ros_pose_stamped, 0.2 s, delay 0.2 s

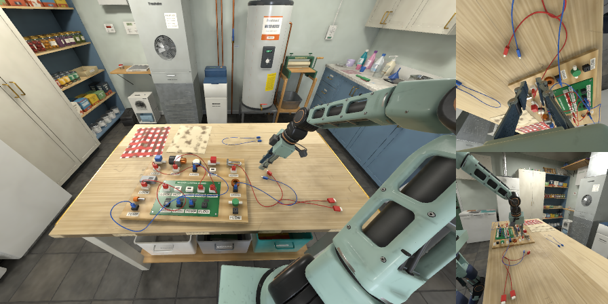R 499 5 152, 14 36 -92, -98 19 -7, 24. Base. Camera 3 140 674, 73 5 -68, 6 -100 0
pose: {position: {x: 0.4994, y: 0.0050, z: 0.1525}, orientation: {x: -0.629, y: 0.753, z: 0.095, w: 0.169}}
gripper: {position: 0.0239}
base: {forward: 0.0000, left: 0.0000, turn_left: 0.000}

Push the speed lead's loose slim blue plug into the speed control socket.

pose: {position: {x: 0.5197, y: -0.0448, z: 0.1135}, orientation: {x: -0.577, y: 0.734, z: 0.218, w: 0.285}}
base: {forward: 0.0000, left: 0.0001, turn_left: 0.000}
